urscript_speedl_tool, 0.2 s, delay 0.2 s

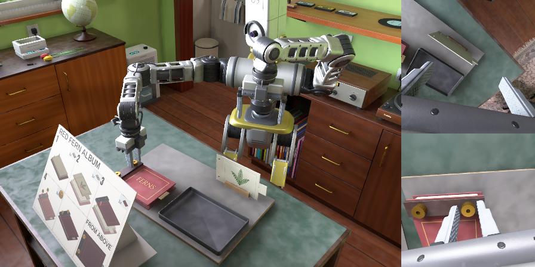R -233 813 1031, 0 100 0, 49 0 87, 30. L 181 567 938, 0 100 0, 96 0 -27, 110. Base. Camera 1718, 0 56 83, 100 -1 0

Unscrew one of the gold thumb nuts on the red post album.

speedl(in_tool([0.002, 0.000, -0.001, 0.00, 0.00, 0.26]), a=5) # right
rq_move(218) # right
speedl(in_tool([0.000, 0.000, 0.000, 0.00, 0.00, 0.00]), a=5) # left
rq_move(0) # left
set_base([0.000, 0.000, 0.00])
